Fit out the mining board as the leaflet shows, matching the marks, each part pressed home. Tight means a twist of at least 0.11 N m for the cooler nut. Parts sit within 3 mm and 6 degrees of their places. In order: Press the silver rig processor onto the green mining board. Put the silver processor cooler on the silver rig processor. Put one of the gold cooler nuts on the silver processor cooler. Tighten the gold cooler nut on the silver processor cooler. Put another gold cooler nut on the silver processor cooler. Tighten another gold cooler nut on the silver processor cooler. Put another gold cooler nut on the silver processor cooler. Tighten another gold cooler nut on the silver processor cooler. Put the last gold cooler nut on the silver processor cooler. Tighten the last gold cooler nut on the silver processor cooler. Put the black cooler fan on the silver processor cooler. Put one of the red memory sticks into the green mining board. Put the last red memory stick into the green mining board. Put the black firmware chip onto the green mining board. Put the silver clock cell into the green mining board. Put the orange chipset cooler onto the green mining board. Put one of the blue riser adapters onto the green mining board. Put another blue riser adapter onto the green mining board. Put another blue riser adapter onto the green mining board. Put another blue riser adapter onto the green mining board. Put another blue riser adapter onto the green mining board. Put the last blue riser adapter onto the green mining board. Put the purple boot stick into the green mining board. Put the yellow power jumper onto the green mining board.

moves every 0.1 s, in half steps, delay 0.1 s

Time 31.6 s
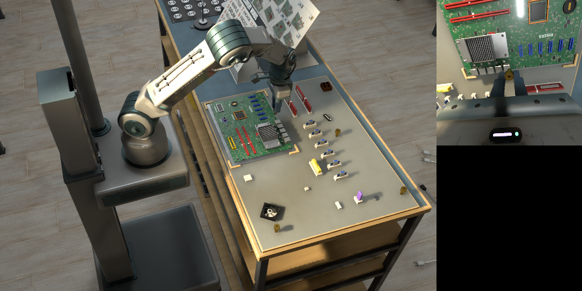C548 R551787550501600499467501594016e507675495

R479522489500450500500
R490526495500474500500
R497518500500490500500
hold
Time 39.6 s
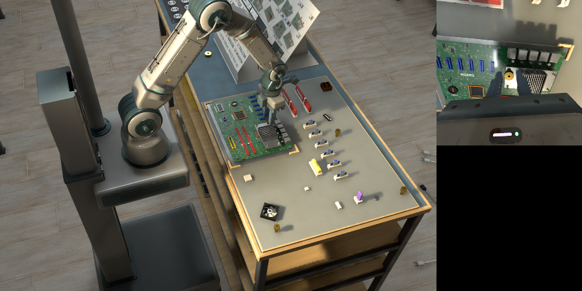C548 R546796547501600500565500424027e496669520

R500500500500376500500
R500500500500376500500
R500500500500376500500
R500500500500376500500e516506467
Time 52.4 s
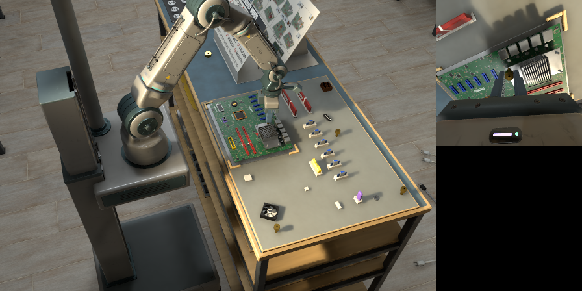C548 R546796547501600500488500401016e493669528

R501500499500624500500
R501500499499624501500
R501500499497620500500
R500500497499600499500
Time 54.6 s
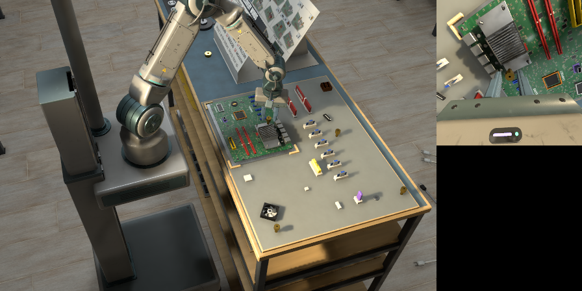C548 R546796547501600500401501511030e487672543

R514462498500480500500
R543462493500454500500
R576474488500428500500
R594488484500408500500
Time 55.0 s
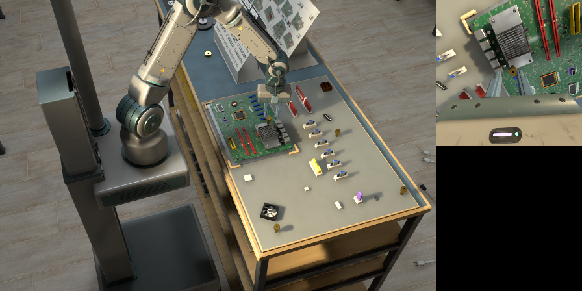C548 R552789546501600500401501488030e489671539

R594496484500398500500
R591498487500394500500
R588500487500394500500
R586502487500394500500
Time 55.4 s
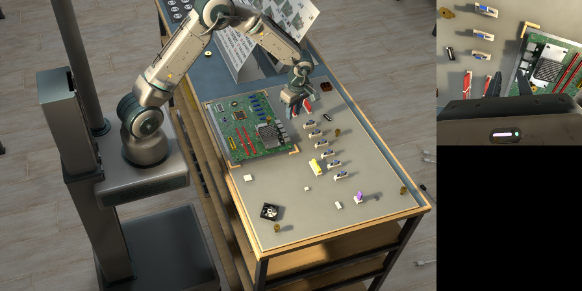C548 R569788544500600500427500432030e499676534

R586500487501394499500
R586500487501394499500
R587502485500394500500
R588506487500398500500
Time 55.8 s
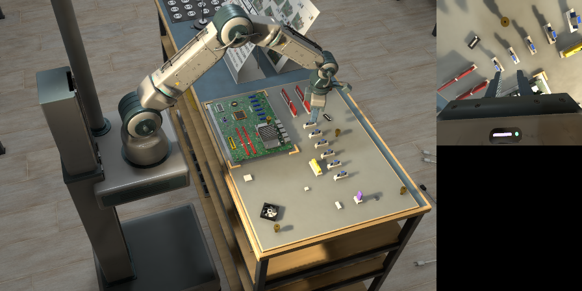C548 R587788541500600500493500400030e512685526

R588512487501404499500
R577526489501418499500
R560536491501434499500
R534540496499456499500
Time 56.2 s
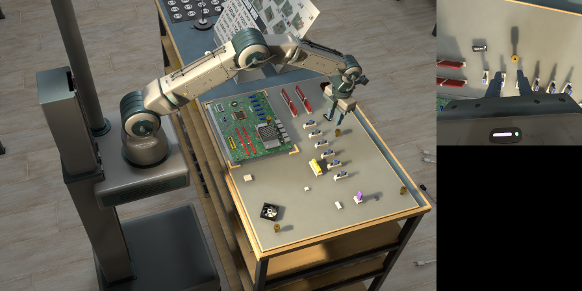C548 R604791538500600500557500418030e524701519

R514532498500474497500
R501518501501488499500
hold
R500500500500500500500
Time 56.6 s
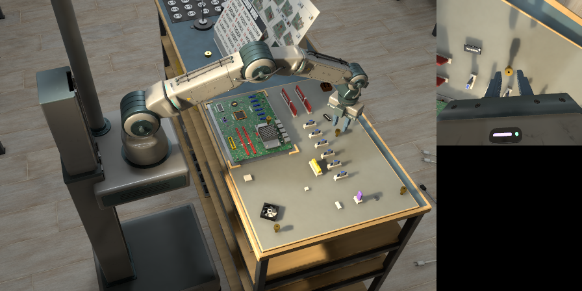C548 R608798537500600500574500433030e528709518

hold
R500500500
R499510501
R499518501499502499500
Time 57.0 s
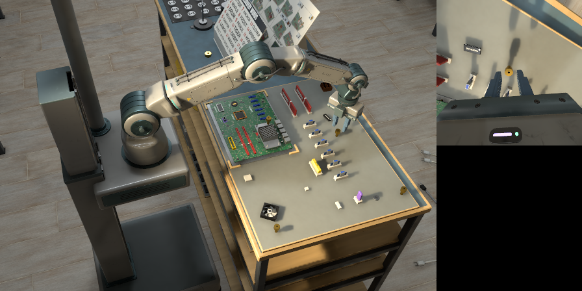C548 R608798537501600500574500433030e528709518

R499522501
R499520501
R500516500
R500510500
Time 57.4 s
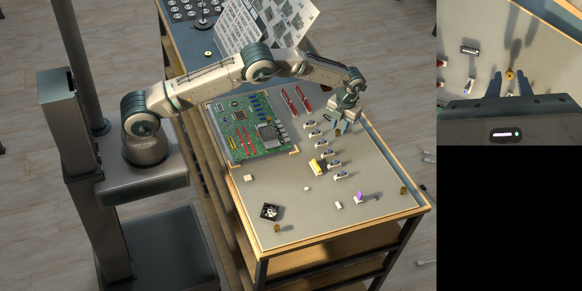C548 R608802538501600499574499432030e528710519

hold
hold
R500500500500500500482
hold
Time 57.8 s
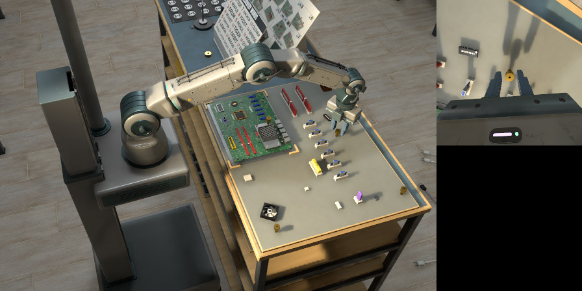C548 R608803538501600499574499432030e528711519

hold
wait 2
R499500499500500500494
hold
hold
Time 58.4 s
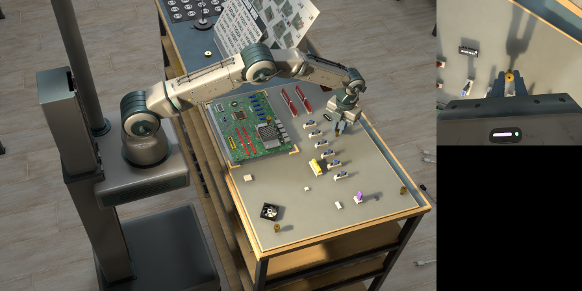C548 R608803538501600499574499432016e528711519

hold
R497478500500488500500
R493454498500472500500
R471430492500446500500
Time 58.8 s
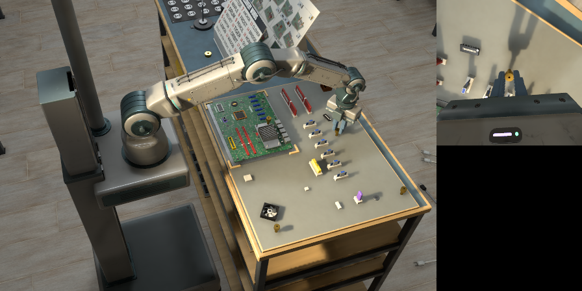C548 R608800538501600499577499436016e528710518

R445426485501422501500
R422436477501402501500
R409456472500392500500
R405476473499388501500
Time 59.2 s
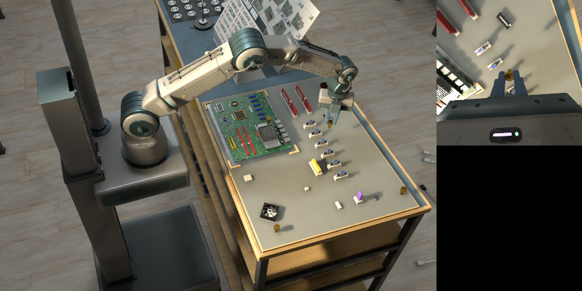C548 R596787534501600500599499489016e521693512

R405486473499388501500
R408496473500388503500
R406498472501388501500
R406500472501388501500
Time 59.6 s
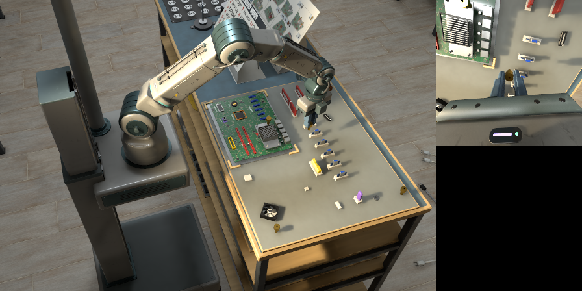C548 R577785528501600500577500563016e510678501

R404498472500388500500
R401500472500390500500
R398502472500394500500
R408512473499408501500
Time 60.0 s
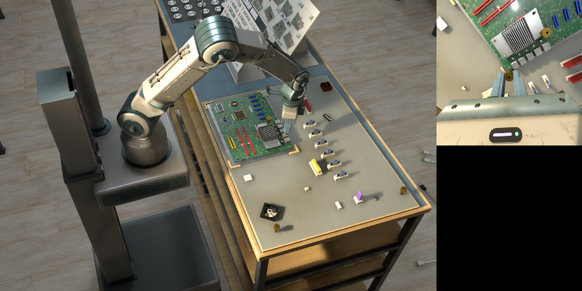C548 R554785522501600500500500600016e497667488

R423524478499428501500
R454532488500454503500
R480532494501476501500
R496522498
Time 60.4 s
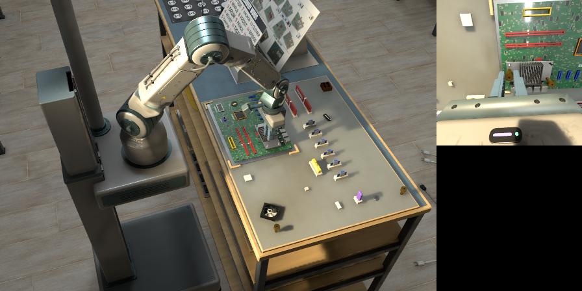C548 R543790518501600500465501594016e494666485

R500510500
hold
hold
hold
R500502500499500499500
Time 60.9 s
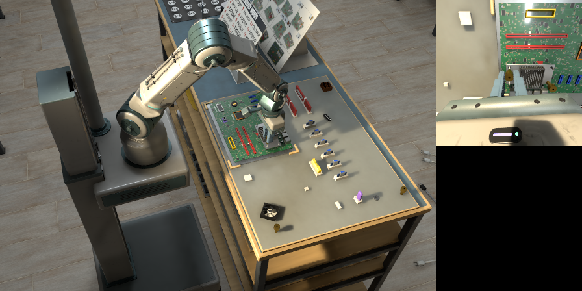C548 R543792518500600500463500593016e495667484

R499506499497500497500
R499508499
R500508500
R500508500
